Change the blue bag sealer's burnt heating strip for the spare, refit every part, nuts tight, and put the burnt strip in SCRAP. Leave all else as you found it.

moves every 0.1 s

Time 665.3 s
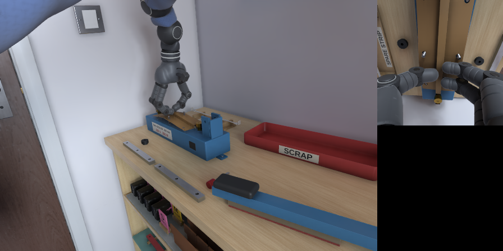C520 R477562457490599513419499441004t500486659i515513660m485512660e516445343

R497498501494500495500
R498498502493500494500
R498498503492500494500t500502498m500497499e475488527
R497498501492500495500
R497498501493500495500
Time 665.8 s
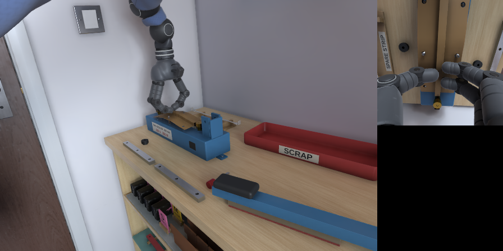C520 R476562457499600501419499441003t500486658i515512660m485512660e504439355

R499499501494500496500
R499499501496500497500
R498498500
R499496500
R500494500501500501500
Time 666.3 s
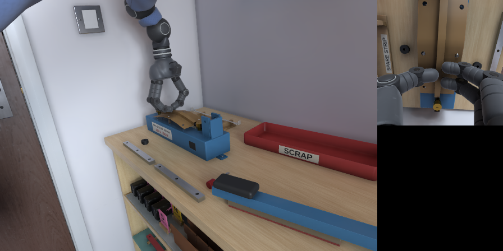C520 R476561457503600495419499441003t500486658i515512660m485512660e498437360

R500491500503500502500
R500489500504500502500
R499490500503500502500
hold
hold
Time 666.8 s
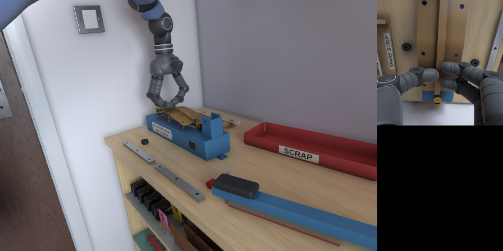C520 R476557457499600499419499441003t500486658i515512660m485512660e502437355

hold
R499498500
hold
hold
R499499500
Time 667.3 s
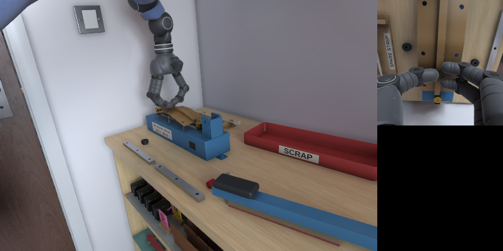C520 R476557457499600499419499441003t500486658i515512660m485512660e502437355

hold
hold
R498504500t500503499i500496497m500497498
R498509500500499499500
R498511500
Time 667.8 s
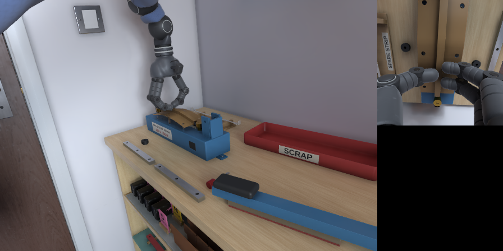C520 R476560457500600499420500440003t500486658i515512660m485512660e502438355

R498509500
R498505500
hold
hold
hold
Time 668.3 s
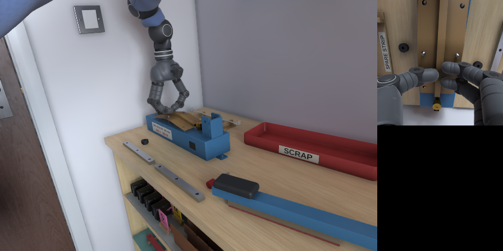C520 R476562457500600499420500440003t500486658i515512660m485512660e503439356

R499499500
hold
hold
hold
R498502500
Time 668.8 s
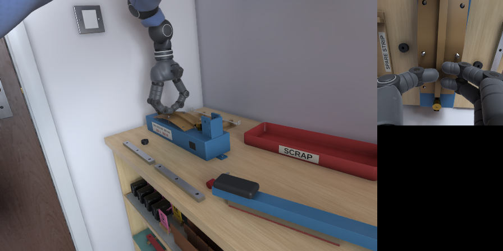C520 R476562457500600499420500440003t500486658i515512660m485512660e503439356

R498505500
R499506500
R499506500e501504502
R498506500e501503502
R498504500t500502500i500497498m500497499
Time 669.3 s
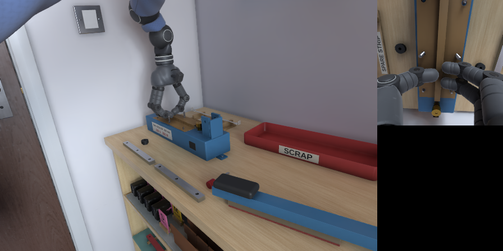C520 R476566457500600499420500440003t500486658i515512660m485512660e504441357

R499502500t500501500i500499500m500499500
Rt500499500i500501500m500501500
Rt500497500i500502500m500502500
R499499500500500500500t500496500i500504500m500504500
Rt500495500i500505500m500505500
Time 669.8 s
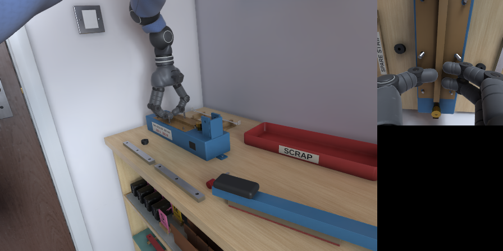C520 R476567457500600500420500440008t500484658i515514660m485514660e504441357

Rt500494501i500505500m500505500
Rt500494501
Rt500494502
Rt500494502
Rt500493503
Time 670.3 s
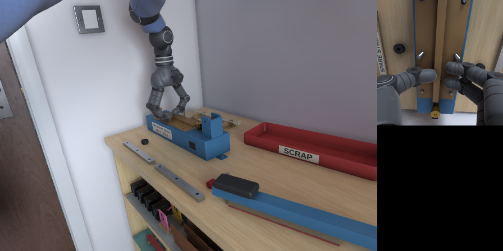C520 R476567457500600499420499440014t500482656i515518660m485518660e504441357

hold
Rt500493504
Rt500492504
Rt500492504
Rt500492504
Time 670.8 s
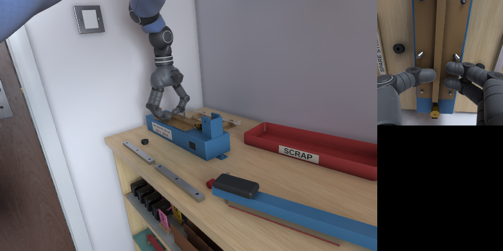C520 R475567457500600499420499440015t500481657i515518660m485518660e504441357

R499499504
R498500506t500491505
hold
Rt500496503
Rt500504498
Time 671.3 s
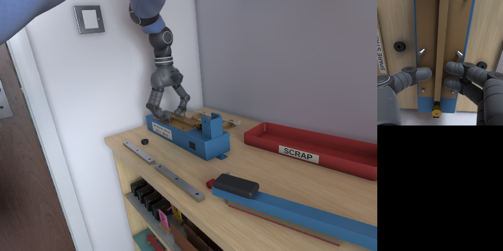C520 R475567458500600499420500440022t500474662i515518660m485518660e503442358

Rt500506497
Rt500505497
hold
R499499500
R501500498500501500500t500501500
R502501497t500504500i500495500m500495500
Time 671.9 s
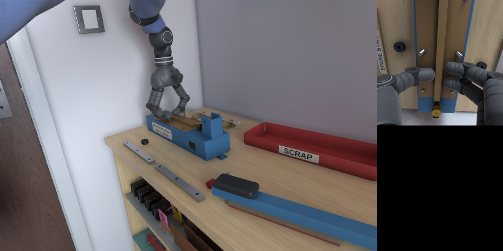C520 R475567458500600500420500441017t500479659i515518660m485518660e504442358

Rt500505500
Ri500495500
Rt500504500i500495500m500495500
Rt500499500i500495500m500499500
Rt500500499i500499499
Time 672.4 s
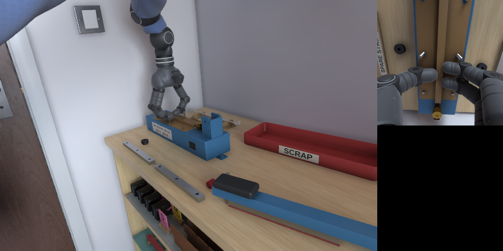C520 R476567457500600500419500441007t500484659i515513661m485513660e504442357

Rt500502498i500499498m500499499
hold
Rt500504499i500498499m500498499
Rt500503499
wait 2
R499498499502500501500
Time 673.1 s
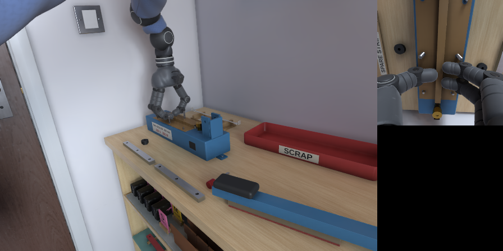C520 R476567457500600500419500441006t500484658i515513660m485513660e504442357

R499496499503500502500
R500494498506500504500
R500492499509500506500
R501491498509500506500t500504498i500497499m500497499
R501491499508500506500i500496499
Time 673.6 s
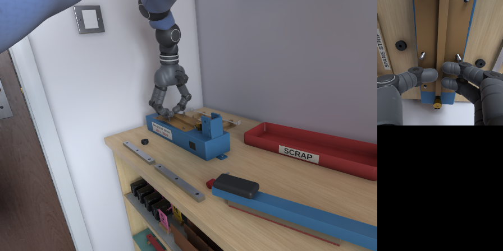C520 R477564457491599513419500441005t500484658i515512660m485512660e514445346

R499493499506500504500m500496499
R499496499t500505498m500496498
R498498500501500501500
Ri500496498
hold
